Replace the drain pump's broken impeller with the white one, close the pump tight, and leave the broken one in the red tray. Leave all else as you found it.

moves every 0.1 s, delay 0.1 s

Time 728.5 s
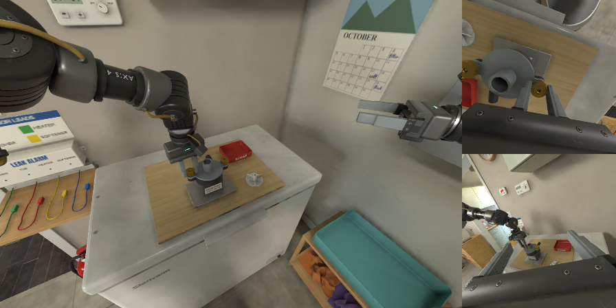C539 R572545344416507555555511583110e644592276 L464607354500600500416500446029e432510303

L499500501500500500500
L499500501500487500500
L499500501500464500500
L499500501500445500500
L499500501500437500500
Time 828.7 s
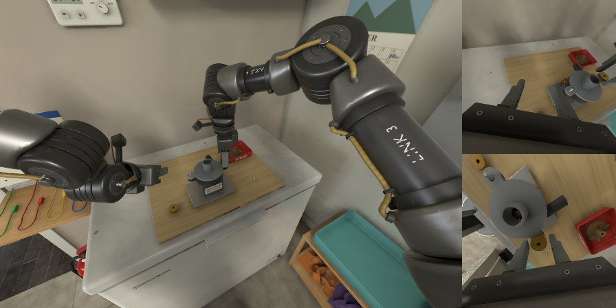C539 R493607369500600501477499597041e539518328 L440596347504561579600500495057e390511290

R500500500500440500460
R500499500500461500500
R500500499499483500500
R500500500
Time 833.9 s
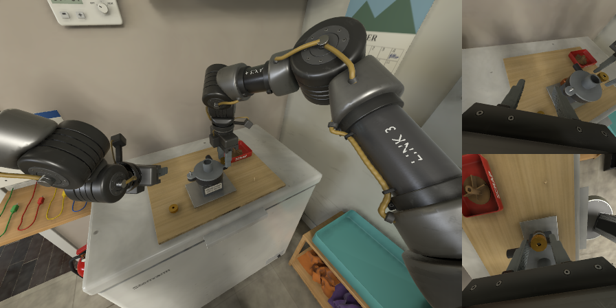C539 R493607369500600500560500420041e538518328 L440596347504561579600500495057e390511290

R500500500500436500500e500500500
R500500500500436500500e500500500
R500500500500436500500e500500500
R500500500500437500500e501500500
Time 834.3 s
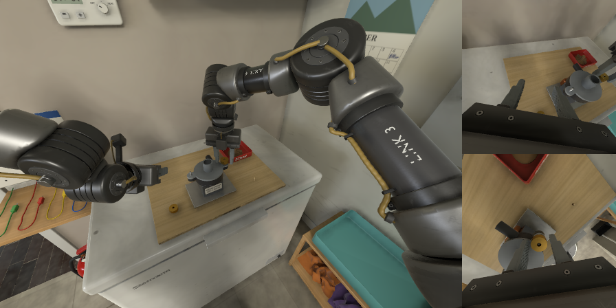C539 R493607369500600500600500494041e539519328 L440596347504561579600500495057e390511290

R500499500500436500500e501499500
R500499500500436500500e501500500
R500500500500436500500e501500500
R500500500500436500500e500499499
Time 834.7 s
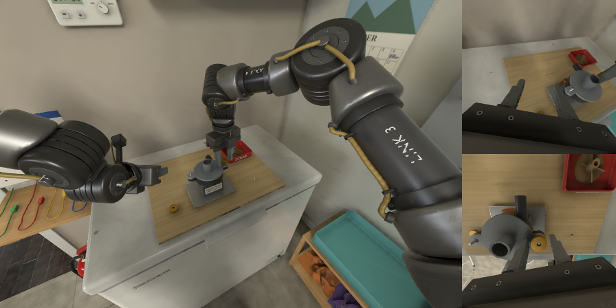C539 R493607369500600500569500573041e539519328 L440596347504561579600500495057e390511290

R500500500500436500500e500498499
R500500499500437500500e501500500
R500500499500437500500e501501501
R501500500500436500500e501501501
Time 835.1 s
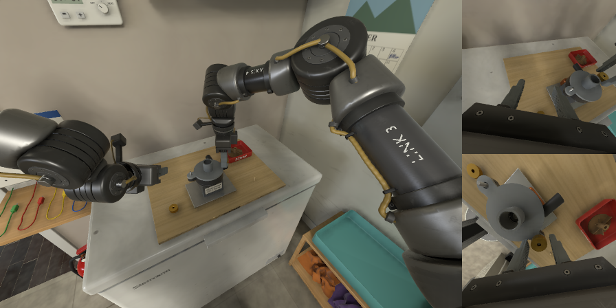C539 R493607369500600501489499599041e539518328 L440596347504561579600500495057e390511290

R500500500500435500500
R500500500500439500460e497494496
R500499499500460500500
R500499500500484500500
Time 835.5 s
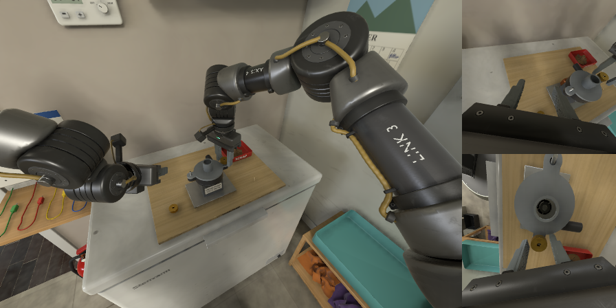C539 R493607369500600500419500558037e538517327 L440596347504561579600500495057e390510290

hold
R500500500500504500500
R500500500500523500500
R500500500500545500500
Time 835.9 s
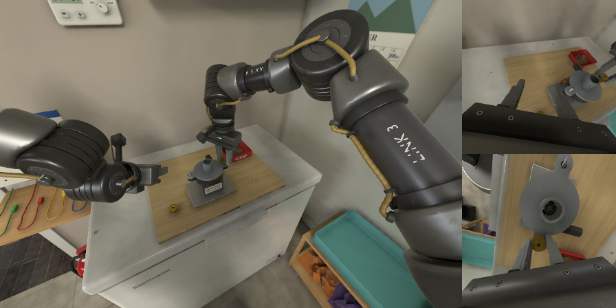C539 R493607369500600500417500556028e538516327 L440596347504561579600500495057e390510290

R500500500500557500500
R500500500500560500500
R500500500500561500500
R500500500500561500500
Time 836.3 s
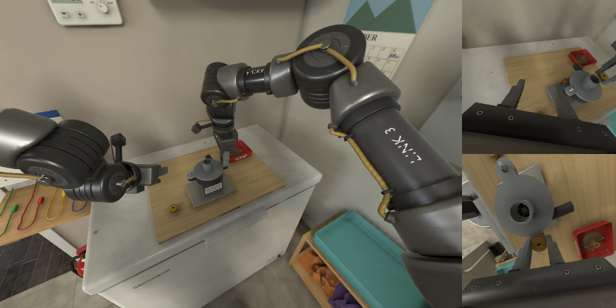C539 R493607369500600500479500598028e540521329 L440596347504561579600500495057e390510290

R500500500500561500500e502507503
R500500500500561500500e501502501
R500500500500560500500e501500500
R500500500500561500500e501501500
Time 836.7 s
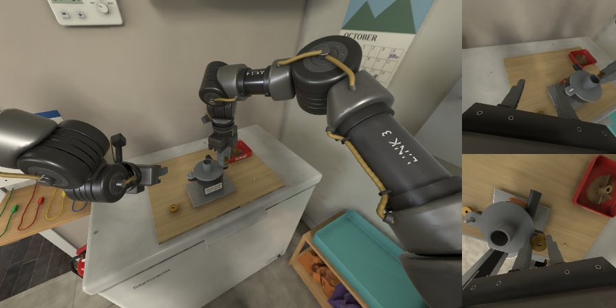C539 R493607369500600500558500581028e540524331 L440596347504561579600500495057e390511290

R500500500500561500500e501499499
R500500499500560500500e501500500
R500500499500560500500e501499500
R500500499500561500500e501500500
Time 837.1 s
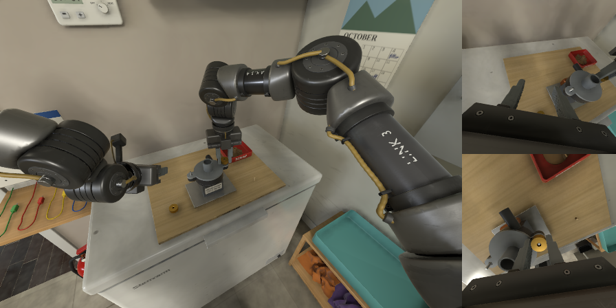C539 R493607369500600500599500512028e540524331 L440596347504561579600500495057e390511290

R500500499500561500500e500499500
R500500499500561500500e501502501
R500500499500560500500e501501501
R500500499500560500500e500500500
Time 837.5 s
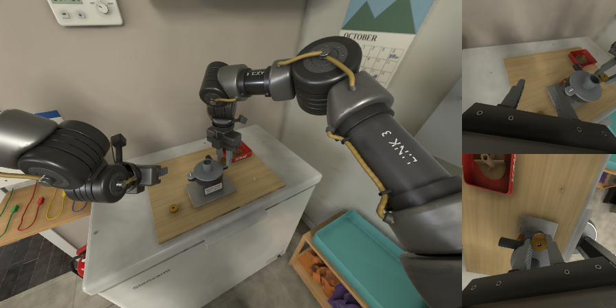C539 R493607369500600500575500434028e540524331 L440596347504561579600500495057e390511290

R500500500500560500500e499498499
R500500500500560500500e499500500
R500500500500561500500e500500500
R500500500500561500500e500499500
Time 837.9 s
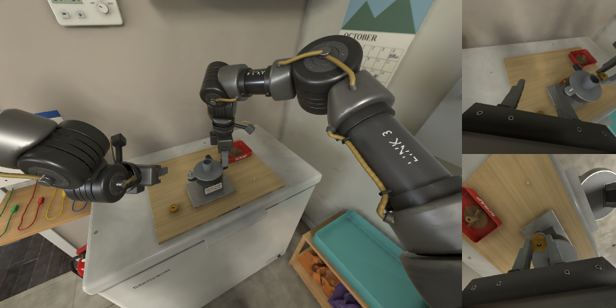C539 R493607369500600500503500400028e540524331 L440596347504561579600500495057e390511290

R500500500500555500500
R500500500500546500500e499499500
R500500500500529500500
hold
